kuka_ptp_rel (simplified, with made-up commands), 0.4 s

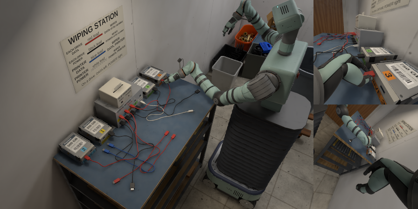R joints 32 59 10 117 130 -121 14, 420 -306 232, 16 -7 -98, 42 91 0, 19, tips 12 17 104, 12 61 105, 6 36 62. L joints 42 -8 -10 69 -24 -97 162, 638 151 44, 79 3 -61, 3 -100 0, 3, tips 13 -29 103, 13 -51 105, 5 -38 53. Torso joints 288. Base. Camera -20 1256 1132, 38 -59 -71, -84 -54 0

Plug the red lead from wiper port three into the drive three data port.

L: PTP_REL {A1 0.17, A2 0.02, A3 0.04, A4 -0.32, A5 -0.01, A6 0.12, A7 0.09}
L: GRIP(7.0)
L: SET_thumb({thumb_x -1.6, thumb_y 20.9, thumb_z 8.1})
L: SET_index({index_x -3.3, index_y -22.4, index_z 8.5})
